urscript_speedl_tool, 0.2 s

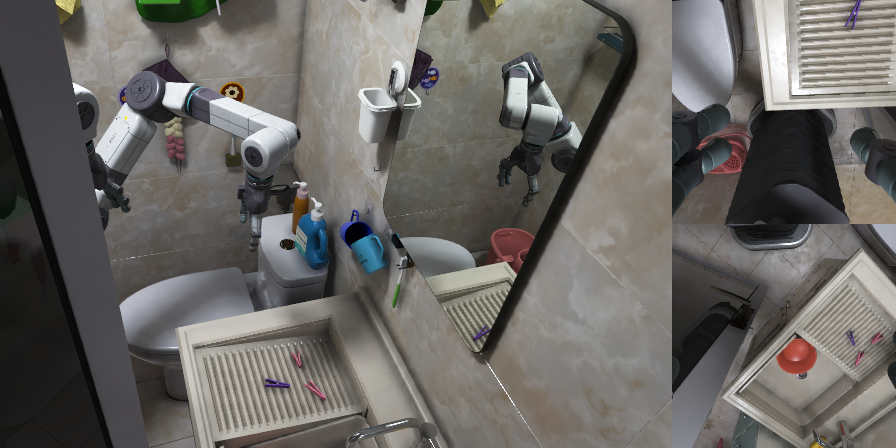R -354 695 740, 0 100 0, 42 0 91, 126, tips 0 -75 146, 12 74 147, -12 74 147. L -98 892 983, -11 99 3, 23 5 -97, 74, tips 0 50 146, 12 -41 147, -12 -41 147. Camera 1348, 8 65 75, 99 -12 0

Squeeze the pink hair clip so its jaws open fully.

speedl(in_tool([0.000, 0.002, 0.000, 0.00, 0.00, 0.00]), a=5) # right
rq_move(0) # right
set_thumb([0.000, 0.000, 0.000]) # right
set_index([0.000, 0.000, 0.000]) # right
set_middle([0.000, 0.000, 0.000]) # right
speedl(in_tool([0.082, 0.036, 0.148, -0.01, -0.04, -0.69]), a=5) # left
rq_move(144) # left
set_thumb([0.000, -0.028, 0.000]) # left
set_index([0.000, 0.033, 0.000]) # left
set_middle([0.000, 0.033, 0.000]) # left
